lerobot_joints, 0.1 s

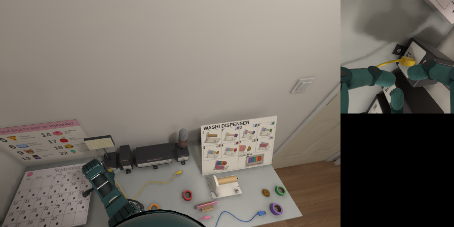R joints -33 22 63 3 -91 37, 500 226 65, 55 -4 -83, 83 -5 55, 24, tips 0 -12 134, 21 12 140, -21 12 139. Torso joints 818. Base. Camera 109 -13 913, 67 -12 -74, -18 -98 0
{"j1.pos": -33.5, "j2.pos": 22.3, "j3.pos": 63.4, "j4.pos": 3.4, "j5.pos": -91.1, "j6.pos": 37.0, "grip.pos": 16, "thumb_x.pos": 0.0, "thumb_y.pos": -12.1, "thumb_z.pos": 134.2, "index_x.pos": 21.4, "index_y.pos": 12.3, "index_z.pos": 139.6, "middle_x.pos": -21.1, "middle_y.pos": 12.2, "middle_z.pos": 139.2, "t1.pos": 818.4, "forward.pos": 0.0, "left.pos": 0.0, "turn_left.pos": 0.0}

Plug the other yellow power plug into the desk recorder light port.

{"j1.pos": -29.9, "j2.pos": 17.5, "j3.pos": 74.1, "j4.pos": 4.2, "j5.pos": -97.1, "j6.pos": 41.8, "grip.pos": 22, "thumb_x.pos": 0.0, "thumb_y.pos": -25.1, "thumb_z.pos": 137.2, "index_x.pos": 22.0, "index_y.pos": 11.9, "index_z.pos": 136.9, "middle_x.pos": -21.6, "middle_y.pos": 12.8, "middle_z.pos": 136.6, "t1.pos": 818.4, "forward.pos": 0.1, "left.pos": 0.0, "turn_left.pos": 0.0}
